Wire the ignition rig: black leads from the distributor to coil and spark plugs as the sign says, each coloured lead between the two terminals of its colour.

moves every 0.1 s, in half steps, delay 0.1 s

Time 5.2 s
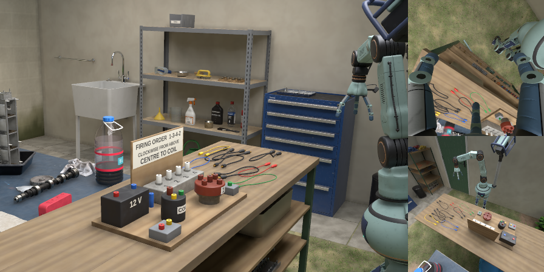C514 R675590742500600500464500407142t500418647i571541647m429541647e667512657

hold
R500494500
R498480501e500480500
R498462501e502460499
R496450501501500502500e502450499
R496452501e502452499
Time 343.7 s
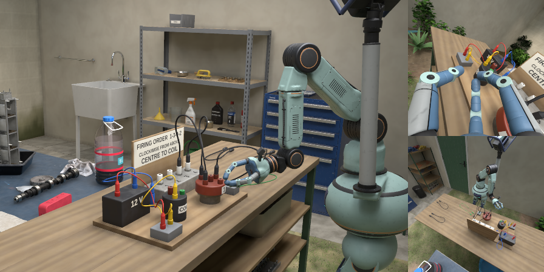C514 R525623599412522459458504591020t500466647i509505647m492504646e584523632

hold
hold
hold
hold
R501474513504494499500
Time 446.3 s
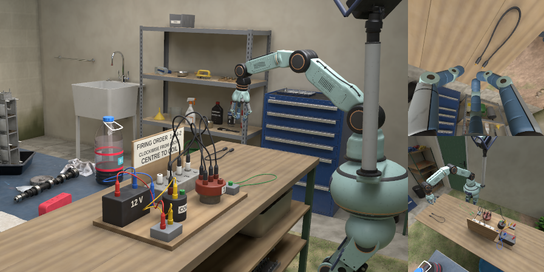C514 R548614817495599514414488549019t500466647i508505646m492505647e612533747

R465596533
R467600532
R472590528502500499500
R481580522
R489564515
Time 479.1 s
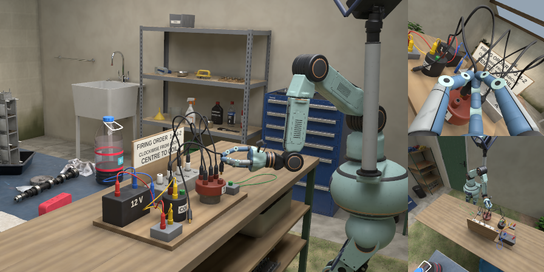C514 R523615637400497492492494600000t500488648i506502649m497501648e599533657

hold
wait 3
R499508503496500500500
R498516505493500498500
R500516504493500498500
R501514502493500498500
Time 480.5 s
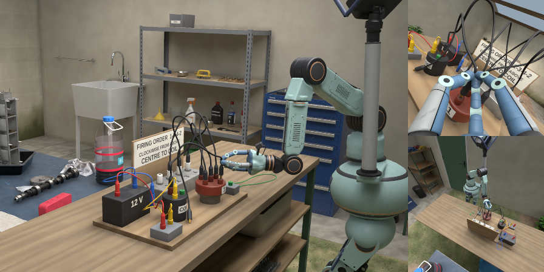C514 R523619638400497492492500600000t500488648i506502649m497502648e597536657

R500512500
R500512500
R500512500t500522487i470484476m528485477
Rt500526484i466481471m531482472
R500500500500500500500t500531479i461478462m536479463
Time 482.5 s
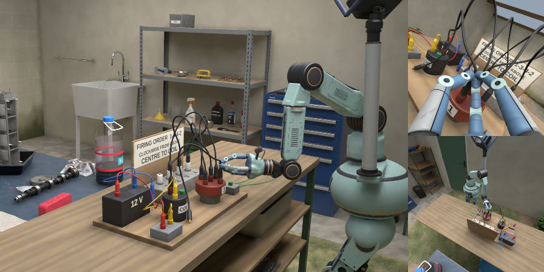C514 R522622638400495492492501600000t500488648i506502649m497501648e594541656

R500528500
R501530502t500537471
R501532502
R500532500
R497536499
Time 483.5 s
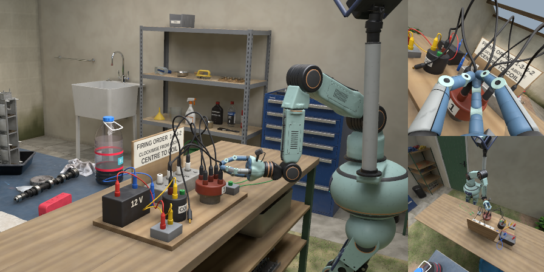C514 R522624638400494492492501600000t500489646i507501649m499502647e594542655

hold
R500506500500500496500t500521486i464482467m529482470
Rt500488499i496501496m497501498
Rt500483500i503504499m491504500
Rt500480501i500504498m493504500
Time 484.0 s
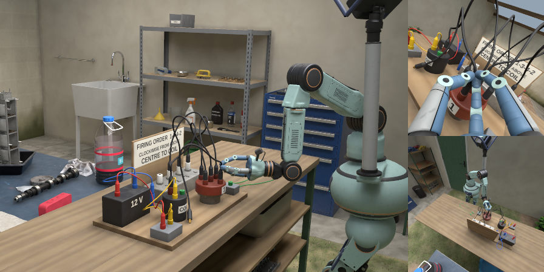C514 R523624638400496492492501600000t500487646i508501649m498501647e594542655

Rt500485501
Rm492502502
Rm489501502
Rm488500503
Rm489498503
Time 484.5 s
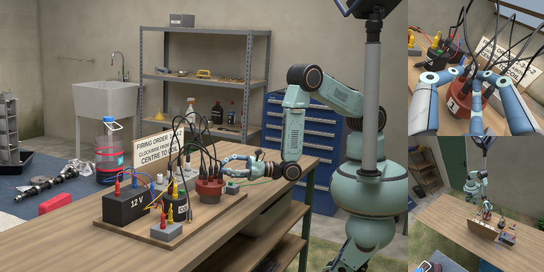C514 R523624638400496492492501600021t500466646i509505647m492507646e594542655

Rm491495503
Rm493493503
Rm496492502
R501502497501500497500m498491501
R523500500504496494500m499491499
R547498495505494492500m500492497
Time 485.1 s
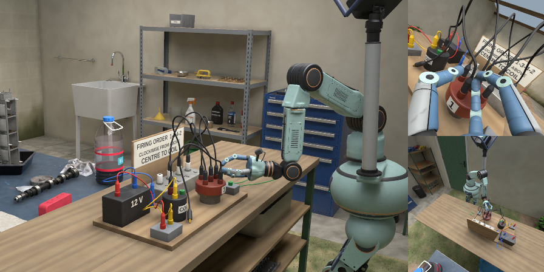C514 R523624639400497492492501600021t500466646i508505647m490505649e594541655

R557502469503490490500m501493495
R551508444498486490500m502503498
R516518425483492489500m501507501
R482526415469500486500
R463532422461506483500m500504501
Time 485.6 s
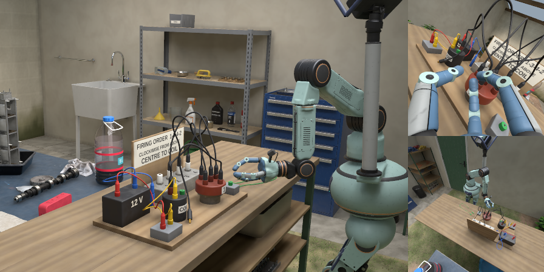C514 R534626628401505484484505599019t500466646i508505647m492501645e600538649

R456532438459510482500
R453534450459512482500
R453534456460514481500
R450534459459514484500
R447538463460514485500
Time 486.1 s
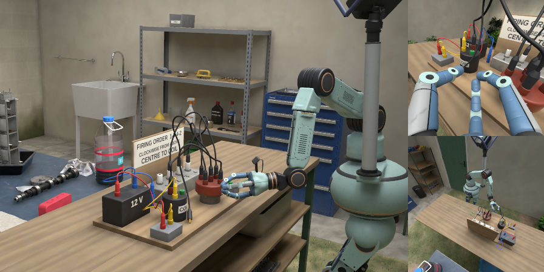C514 R522635611402515490497543590020t500466646i508505647m492505646e601545641

R445538470463514488500
R445534474469512493500
R451528485480508499500
R464522497492504501500
R481512501498502501500
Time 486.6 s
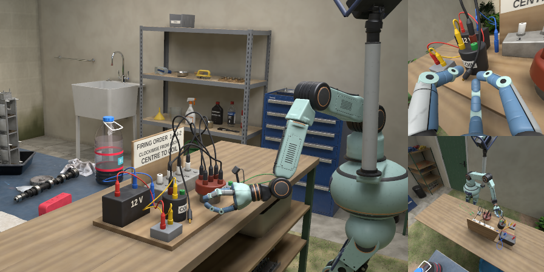C514 R507645603402521496511568573020t500466646i508505647m492505646e598557638

R494504500
hold
hold
hold
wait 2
R484504498498500501500
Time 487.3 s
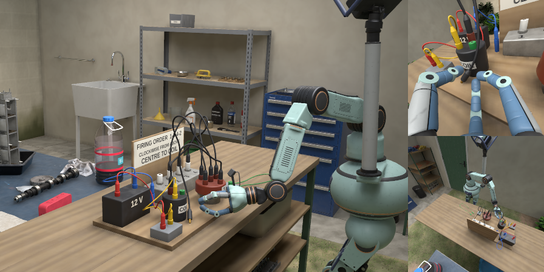C514 R504647603402520496512569572020t500466646i508505647m492505646e597560638

R469506497497498499500
R468506500497498499500
R477504500
R487502499
R496500500
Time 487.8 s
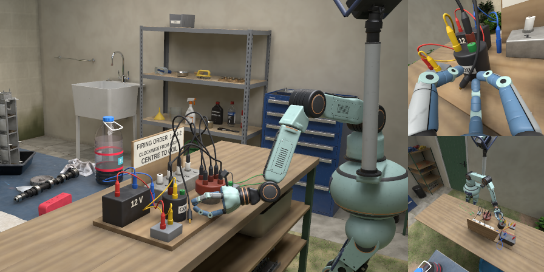C514 R498648603402521495511570571020t500466646i508505647m492505646e595563639

hold
hold
hold
R496502500
R491502499
R489504500499500498500
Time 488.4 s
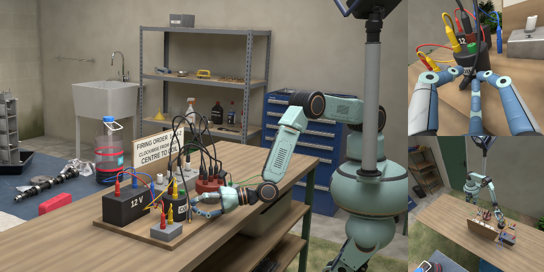C514 R497648603402521495511570571020t500466646i508505647m492505646e594564639

R490502502
R494502500
hold
R500500500
hold
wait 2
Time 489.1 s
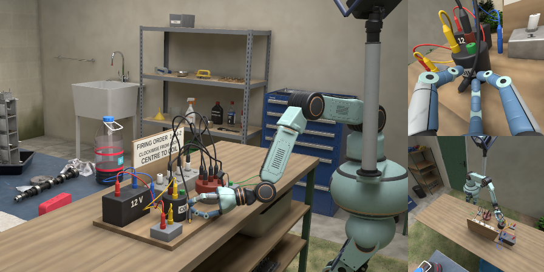C514 R495648603402521495512570571020t500466646i508505647m492505646e594565640

hold
R498500501t500505500i495497500m504498500
R496500501
R496500501t500505500m504498500
Rt500505500
Rt500505500
Rt500505500
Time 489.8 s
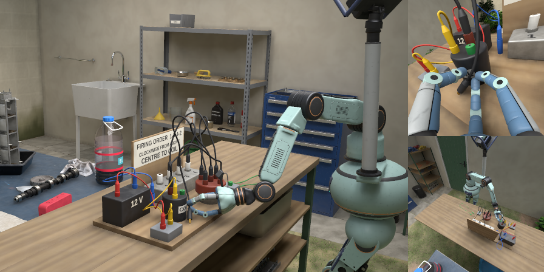C514 R495648603402521495512570571012t500473646i506503648m493503648e593565640

Rt500505500
Rt500505500
Rt500505500
Rt500505500i494497499m507497499
Rt500505500
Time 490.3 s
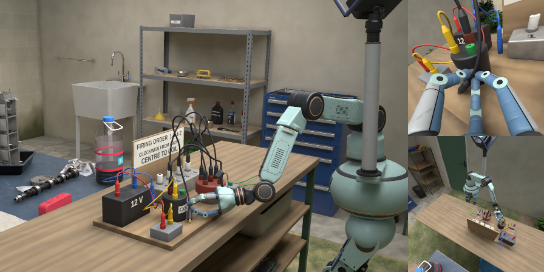C514 R495648603402521495512570571006t500481646i506503648m493503648e593565640

Rt500505500
Rt500506500
Rt500507499i494498497
Rt500510495i485492491m515492491
Rt500524486i468482474m531482474
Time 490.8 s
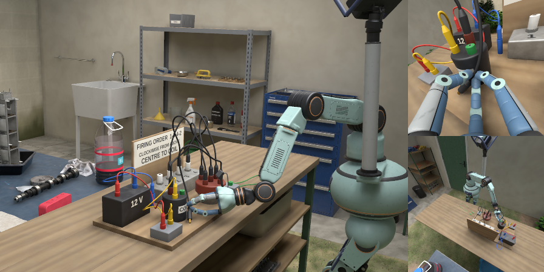C514 R495648603402521495512570571004t500484648i506503650m494503650e593565640

Rt500535475i457476453m542476453
Rt500537472i455476446m544475447
hold
hold
Ri455476447
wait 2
R509478495506502500500
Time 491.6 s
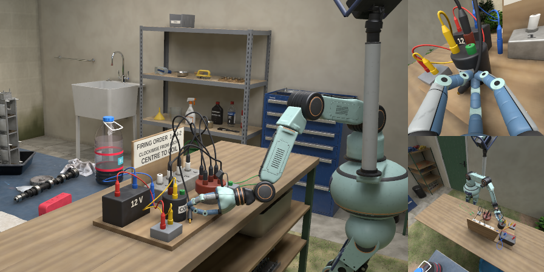C514 R495648603402521495512570571000t500486647i506501649m496501648e593565640

R519452488515506501500
R525430482530510499500
R524416478540514497500
R518410476544516498500
R511406474544516498500
